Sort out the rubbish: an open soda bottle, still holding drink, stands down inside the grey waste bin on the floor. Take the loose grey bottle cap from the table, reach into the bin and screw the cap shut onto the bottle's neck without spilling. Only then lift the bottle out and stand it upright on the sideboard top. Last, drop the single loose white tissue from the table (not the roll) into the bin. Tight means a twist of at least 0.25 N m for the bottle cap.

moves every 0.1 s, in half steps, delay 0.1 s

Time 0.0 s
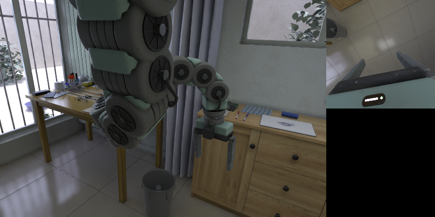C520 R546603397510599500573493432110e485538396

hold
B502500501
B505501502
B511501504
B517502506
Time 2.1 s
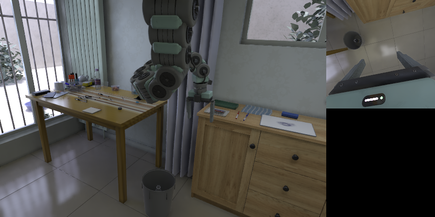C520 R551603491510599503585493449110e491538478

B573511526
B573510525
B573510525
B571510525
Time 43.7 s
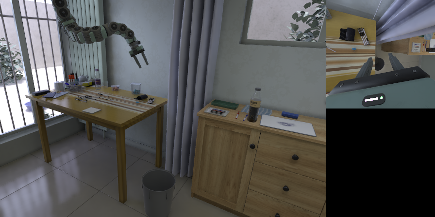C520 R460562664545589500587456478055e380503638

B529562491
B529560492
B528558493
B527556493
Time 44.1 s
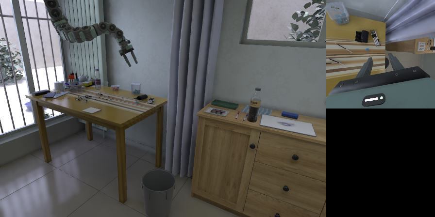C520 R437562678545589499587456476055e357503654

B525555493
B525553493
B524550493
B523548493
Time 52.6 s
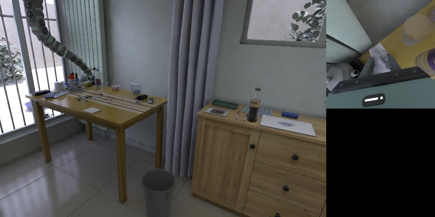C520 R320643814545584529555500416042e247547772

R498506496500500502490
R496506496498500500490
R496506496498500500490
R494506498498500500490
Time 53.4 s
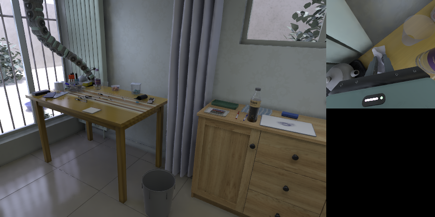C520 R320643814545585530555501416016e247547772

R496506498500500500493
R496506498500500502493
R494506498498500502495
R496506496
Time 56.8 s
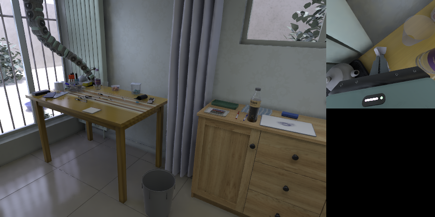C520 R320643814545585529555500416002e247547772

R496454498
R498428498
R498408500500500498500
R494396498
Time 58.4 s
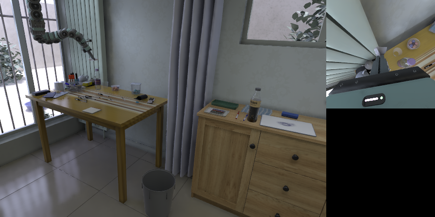C520 R314569810539586532565499424002e230516784

hold
hold
hold
hold
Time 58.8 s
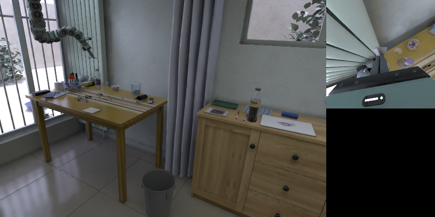C520 R313566810538586533567499425002e231514785

hold
B498498500
B496495501
B494491502
B492488503
B490485503
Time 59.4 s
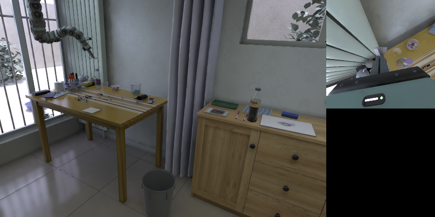C520 R314566809538586533567499426002e232514783

B487483504
B485480504
B483476505
B481473506
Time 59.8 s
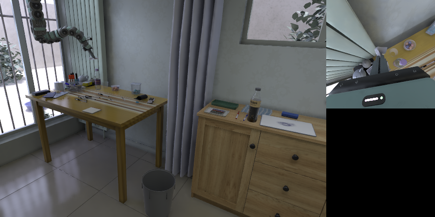C520 R318566802537587534568499426002e237514776

B478471506
B477468507
B475465508
B473463508
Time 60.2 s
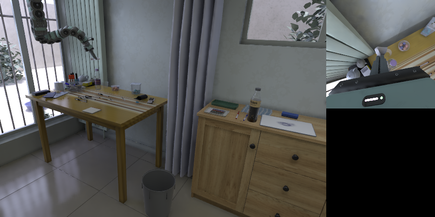C520 R325566791537587534569499428002e245514764

B471461508
B470458509
B468455510
B466453510
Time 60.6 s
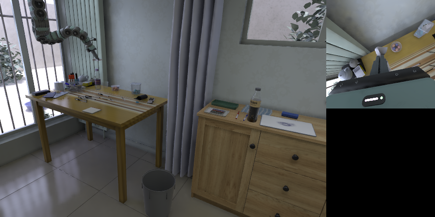C520 R334566779536586535571499429002e256514747

B465451510
B464450511
B463448512
B462446512
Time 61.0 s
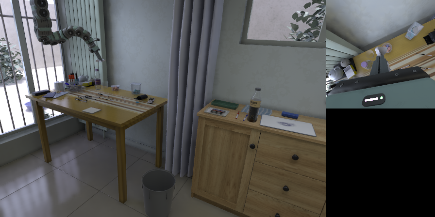C520 R349566760535586536573499432002e270514728

B460444512
B459443512
B459442512
B458442512
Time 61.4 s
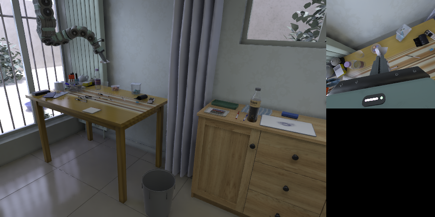C520 R365566741533586538576499435002e287514706

B457441513
B457440513
B457439513
B456438513
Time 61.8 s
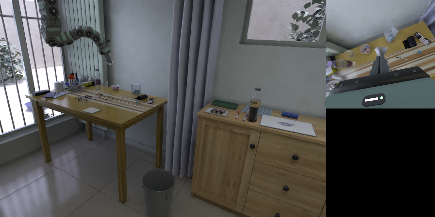C520 R382566721532586539578499438002e306514683

B456438513
B456438513
B456439514
B456439514
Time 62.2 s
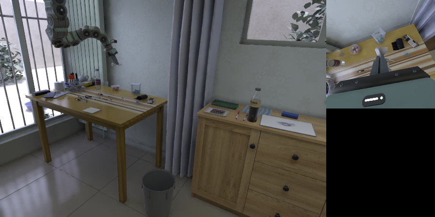C520 R399566704531586540580499440002e327514660

B457439513
B457440512
B458441513
B458442513
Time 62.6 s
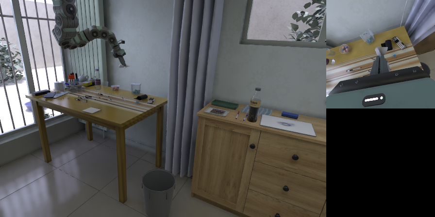C520 R421566683529586541583499444002e348514639

B459443512
B460444512
B461445512
B462447511
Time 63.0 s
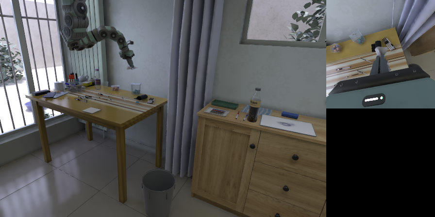C520 R441566666527586542585499447002e369514619

B463449511
B464450511
B466452510
B468455510
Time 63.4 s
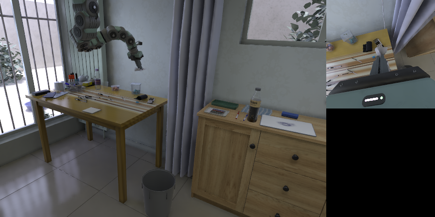C520 R458566652526586543587499450002e389514602

B469457509
B470459509
B472461508
B474464508
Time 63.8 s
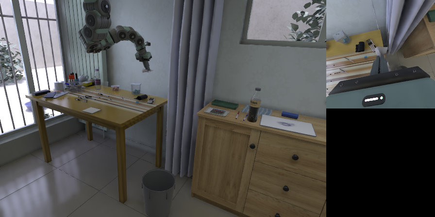C520 R474566640524586544588499453002e406514588

B476467507
B478470507
B480472506
B482475505
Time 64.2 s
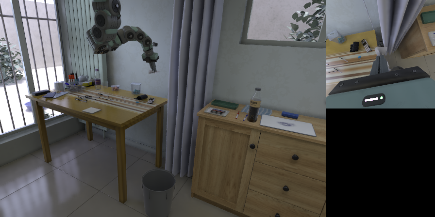C520 R486566631523586545589499455002e419514578

B484478505
B486481504
B489484503
B491487503
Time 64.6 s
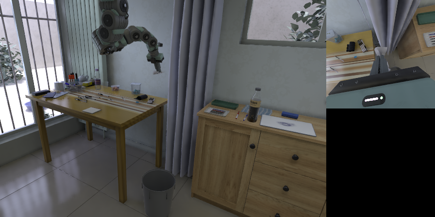C520 R495566625523586545590499456002e428514571

B493490502
B495494501
B497497501
hold
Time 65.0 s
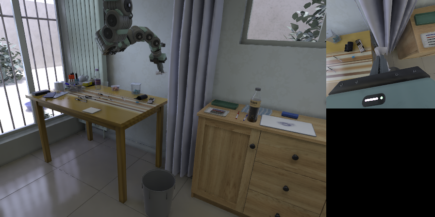C520 R499566622522586545590499457002e433514568

hold
hold
hold
hold
R500506500
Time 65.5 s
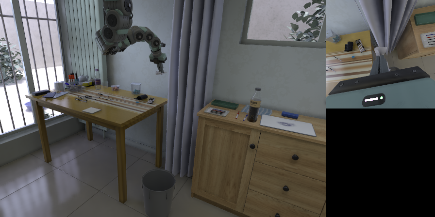C520 R498566622522586545590499457002e433514568

R500512500e500512500
R500520500e500522500
R500528500e500532500
R500536500e500536500
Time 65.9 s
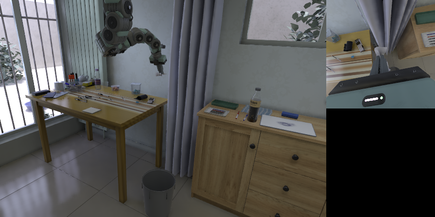C520 R498570622522586545590499457002e433516568

R500542500e500540500
R500548500e501542498
R500548500e499542497
R500544500e500542500
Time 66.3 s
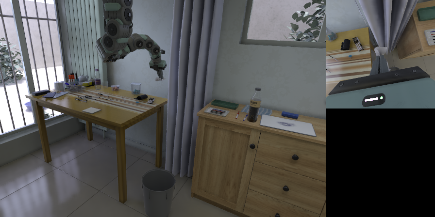C520 R498579622522587545590499457002e433524567

R502540501e500542500
R502538501e500542500
R500540500e500542500
R500542500e500542500
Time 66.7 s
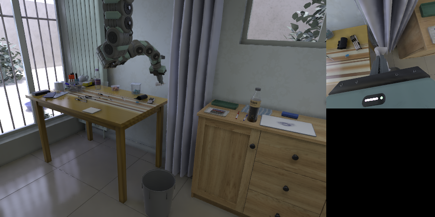C520 R499587622522586545590499457002e433533567

R500540500e500540500
R500538500e500540500
R500542500e500540500
R500542500e500540500
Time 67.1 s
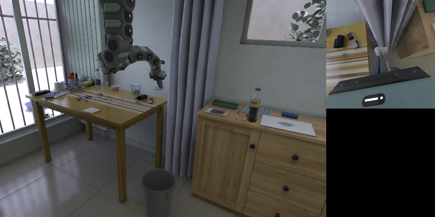C520 R498597622522586545590499457002e433542567

R500536500e499538502
R500538500e500542500
R500542500e500544500
R500546500e500544500
